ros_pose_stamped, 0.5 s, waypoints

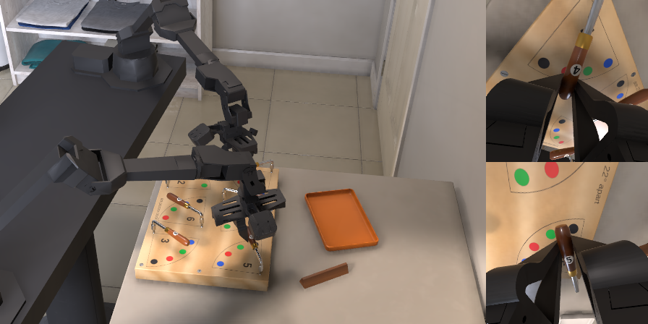R 555 -169 33, 8 6 -100, 85 52 10, 12. L 478 47 32, 12 -13 -98, 64 -75 18, 12. Camera 742 -1190 1034, -16 78 -61, 97 22 3
right_pose: {position: {x: 0.5549, y: -0.1690, z: 0.0334}, orientation: {x: 0.486, y: 0.872, z: 0.046, w: 0.017}}
right_gripper: {position: 0.0119}
left_pose: {position: {x: 0.4778, y: 0.0470, z: 0.0324}, orientation: {x: 0.935, y: 0.343, z: 0.032, w: 0.084}}
left_gripper: {position: 0.0117}

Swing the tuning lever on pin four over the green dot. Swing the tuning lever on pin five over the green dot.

right_pose: {position: {x: 0.5380, y: -0.1817, z: 0.0334}, orientation: {x: 0.370, y: 0.929, z: 0.017, w: 0.006}}
right_gripper: {position: 0.0086}
left_pose: {position: {x: 0.5101, y: 0.0204, z: 0.0325}, orientation: {x: 0.835, y: 0.522, z: 0.036, w: 0.171}}
left_gripper: {position: 0.0090}
